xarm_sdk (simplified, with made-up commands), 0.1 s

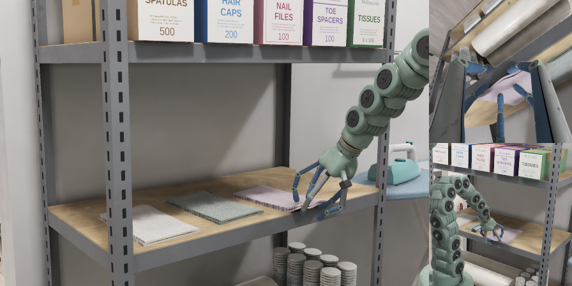R 471 16 961, 56 0 -83, 83 0 56, 64, tips 0 -40 191, 33 -11 191, 22 30 191, -22 30 191, -32 -11 191. Camera -379 970 1329, 79 -59 -16, -60 -80 0
arm.set_servo_cartesian([471.4, 15.9, 960.9, 145.9, -0.1, 90.3])
arm.set_gripper_position(297)
arm.move_thumb(0.0, -40.3, 191.5)
arm.move_index(32.5, -10.6, 191.5)
arm.move_middle(21.7, 29.8, 191.5)
arm.move_ring(-21.7, 29.9, 191.5)
arm.move_little(-32.4, -10.5, 191.5)

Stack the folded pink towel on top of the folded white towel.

arm.set_servo_cartesian([470.8, 15.8, 963.1, 146.0, -0.1, 90.3])
arm.set_gripper_position(256)
arm.move_thumb(0.0, -35.3, 191.5)
arm.move_index(27.5, -8.6, 191.5)
arm.move_middle(18.7, 25.8, 191.5)
arm.move_ring(-18.7, 25.8, 191.5)
arm.move_little(-27.4, -8.5, 191.5)
